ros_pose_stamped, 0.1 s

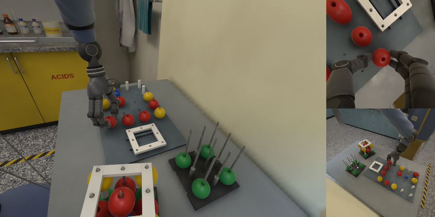R 625 -62 55, 10 -30 -95, -63 -76 17, 42, tips 0 -33 176, 15 31 177, -15 32 178. Base. Camera 628 -567 471, 34 74 -59, 93 -35 9
pose: {position: {x: 0.6255, y: -0.0617, z: 0.0548}, orientation: {x: 0.932, y: -0.327, z: 0.097, w: 0.125}}
gripper: {position: 0.0421}
thumb: {thumb_x: 0.0000, thumb_y: -0.0327, thumb_z: 0.1759}
index: {index_x: 0.0152, index_y: 0.0314, index_z: 0.1774}
middle: {middle_x: -0.0152, middle_y: 0.0325, middle_z: 0.1778}
base: {forward: 0.0000, left: 0.0000, turn_left: 0.000}

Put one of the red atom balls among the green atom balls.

pose: {position: {x: 0.6319, y: -0.0689, z: 0.0941}, orientation: {x: 0.933, y: -0.325, z: 0.098, w: 0.124}}
gripper: {position: 0.0269}
thumb: {thumb_x: 0.0000, thumb_y: -0.0246, thumb_z: 0.1739}
index: {index_x: 0.0152, index_y: 0.0254, index_z: 0.1765}
middle: {middle_x: -0.0152, middle_y: 0.0234, middle_z: 0.1759}
base: {forward: 0.0000, left: 0.0001, turn_left: 0.000}
